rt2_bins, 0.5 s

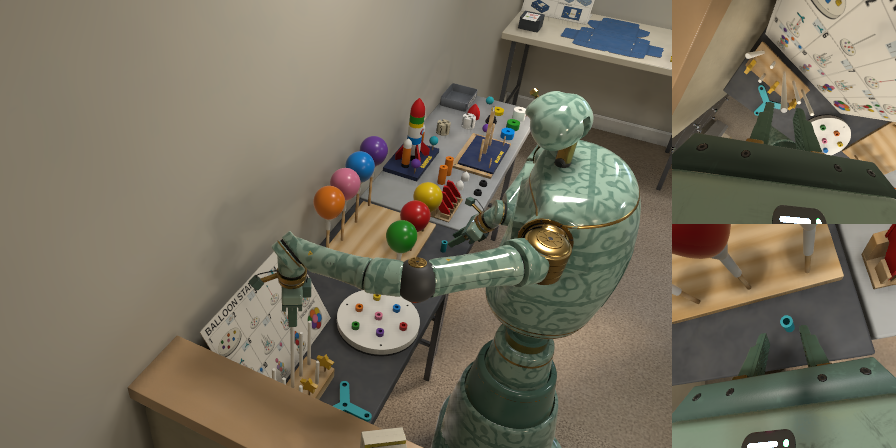R 282 -321 69, 63 -7 -77, -14 -99 -3, 43. L 579 414 309, -1 0 -100, 37 -93 0, 28. Base. Camera 161 1460 1497, 23 -75 -62, -95 -32 4

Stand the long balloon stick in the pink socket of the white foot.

0 128 128 128 128 128 128 155 128 129 100 128 128 128 190 128 128 128
